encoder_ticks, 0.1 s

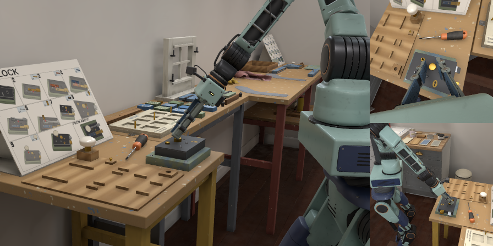R joints 94 43 49 130 -146 -2 82, 419 -269 81, 58 6 -81, 10 -100 0, 30. Torso joints 387. Base. Camera 410 1008 429, -1 -97 -25, -100 0 4
3114,2536,2600,3522,382,2026,2985,30,387,0,0,2048

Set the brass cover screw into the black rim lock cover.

3117,2459,2607,3526,413,1966,2998,30,387,0,0,2048
